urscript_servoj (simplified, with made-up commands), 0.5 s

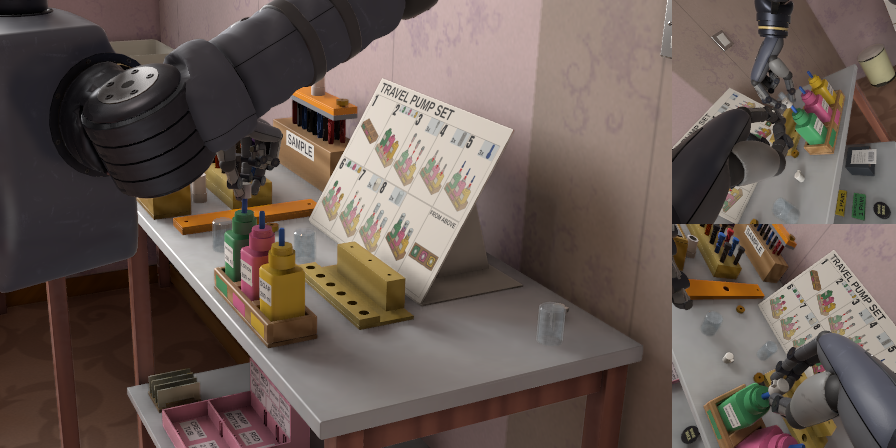R joints 115 11 -111 130 -125 73 -67, 394 49 986, 10 4 -99, 95 30 11, 9, tips 15 33 124, 24 58 126, 6 57 125, -10 43 56, -22 42 51. L joints 76 97 -86 130 139 -44 -68, 351 236 996, 11 -36 -93, -25 89 -38, 0, tips 33 -78 95, 29 -110 121, 5 -41 64, -10 -38 59, -22 -37 55. Torso joints 676. Base. Camera -430 -1013 1413, 65 68 -34, 73 -68 1
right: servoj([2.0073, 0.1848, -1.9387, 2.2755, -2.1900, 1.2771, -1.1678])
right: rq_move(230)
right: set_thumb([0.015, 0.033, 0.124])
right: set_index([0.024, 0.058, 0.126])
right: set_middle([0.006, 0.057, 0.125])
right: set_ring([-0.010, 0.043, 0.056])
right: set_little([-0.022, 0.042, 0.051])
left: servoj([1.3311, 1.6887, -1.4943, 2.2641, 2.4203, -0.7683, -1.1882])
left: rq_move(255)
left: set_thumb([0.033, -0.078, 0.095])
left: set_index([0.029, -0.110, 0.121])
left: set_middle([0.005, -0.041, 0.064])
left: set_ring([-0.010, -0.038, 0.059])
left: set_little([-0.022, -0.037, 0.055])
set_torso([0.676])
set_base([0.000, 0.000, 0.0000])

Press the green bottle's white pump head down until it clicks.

right: servoj([1.9966, 0.1929, -1.9486, 2.3224, -2.2781, 1.3083, -1.0971])
right: rq_move(255)
right: set_thumb([0.016, 0.047, 0.119])
right: set_index([0.023, 0.051, 0.123])
right: set_middle([0.006, 0.049, 0.121])
right: set_little([-0.021, 0.042, 0.051])
left: servoj([1.3320, 1.6894, -1.4926, 2.2655, 2.4193, -0.7691, -1.1851])
left: set_little([-0.022, -0.038, 0.055])
set_base([0.000, 0.000, -0.0001])
